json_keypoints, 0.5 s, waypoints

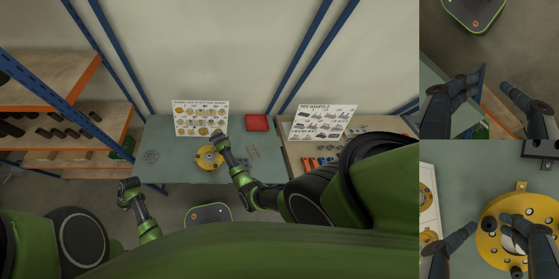R 548 -140 911, 0 0 -100, -100 3 0, 36, tips 0 -28 144, 12 25 146, -12 26 146. L 263 388 927, 0 0 -100, -57 82 0, 35, tips 0 27 146, 12 -25 147, -12 -25 147. Base. Head -11 60. Camera 98 -12 1828, 49 -9 -87, -19 -98 0
{"right": {"points": [547.3, -139.7, 1030.9, 575.7, -140.9, 911.0, 519.7, -139.5, 910.8], "thumb": [0.0, -28.1, 144.4], "index": [11.5, 24.5, 146.2], "middle": [-11.5, 25.5, 146.3]}, "left": {"points": [263.7, 388.6, 1046.8, 247.8, 410.9, 926.8, 278.9, 366.0, 926.7], "thumb": [0.0, 26.5, 145.5], "index": [11.5, -25.2, 146.6], "middle": [-11.5, -25.2, 146.7]}, "base": [0.0, 0.0, 0.000], "head": [-0.186, 1.050]}

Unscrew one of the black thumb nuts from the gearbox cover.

{"right": {"points": [546.1, -139.2, 1029.3, 573.6, -140.2, 909.3, 519.1, -138.7, 909.2], "thumb": [0.0, -25.7, 145.0], "index": [11.5, 25.4, 145.8], "middle": [-11.5, 25.6, 146.1]}, "left": {"points": [263.1, 388.5, 1047.0, 247.3, 410.8, 927.0, 278.3, 366.0, 927.0], "thumb": [0.0, 26.7, 145.9], "index": [11.5, -25.5, 146.7], "middle": [-11.5, -25.5, 146.7]}}
